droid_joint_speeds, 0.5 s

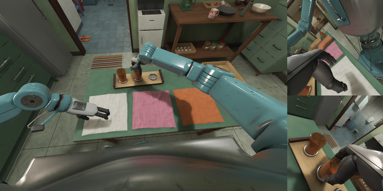R joints 70 13 -72 73 39 -62 38, 604 -11 877, 0 0 -100, 93 38 0, 54, tips 15 11 125, 21 79 125, 4 81 125. L joints 43 74 -56 135 90 -56 -40, 298 200 903, 1 0 -100, 0 100 0, 75, tips 15 -1 124, 21 -91 125, 4 -91 125. Torso joints 307. Base. Camera 136 -7 1346, 51 -5 -86, -10 -100 0

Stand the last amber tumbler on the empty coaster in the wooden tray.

[0.00, 0.00, 0.00, 0.00, 0.00, 0.00, 0.00, 0.20, 0.000, -0.019, 0.000, 0.000, 0.024, 0.000, 0.000, 0.024, 0.000, 0.00, 0.00, 0.00, 0.00, 0.00, 0.00, 0.00, 0.22, 0.000, 0.000, 0.000, 0.000, 0.000, 0.000, 0.000, 0.000, 0.000, 0.000, 0.000, 0.000, 0.000]
